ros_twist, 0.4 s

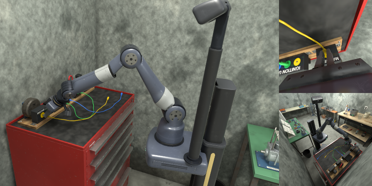R 711 97 58, 62 -12 -77, 19 98 0, 10. Base. Camera 118 1097 695, 10 -91 -41, -99 -15 8

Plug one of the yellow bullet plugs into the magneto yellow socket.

twist: {linear: {x: 0.032, y: -0.007, z: 0.001}, angular: {x: -0.01, y: 0.00, z: 0.00}}
gripper: {position: 0.000}
cmd_vel: {linear: {x: -0.001, y: 0.000}, angular: {z: 0.001}}
